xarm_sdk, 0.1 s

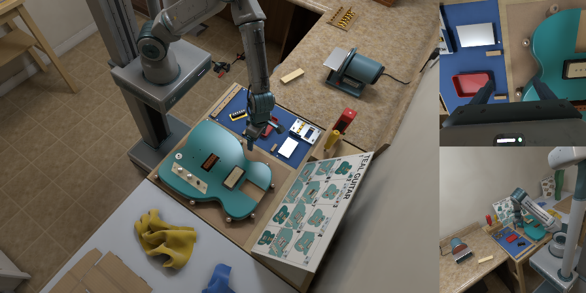R 560 -19 81, 7 1 -100, 0 -100 -1, 86. Base. Camera 748 -555 988, -28 41 -87, 82 58 1
arm.set_servo_cartesian([560.1, -19.2, 81.2, -179.6, -4.0, -0.2])
arm.set_gripper_position(667)
base.move(0.0, 0.0, 0.0)

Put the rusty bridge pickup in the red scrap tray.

arm.set_servo_cartesian([532.1, -67.1, 85.5, -179.8, -2.7, -0.2])
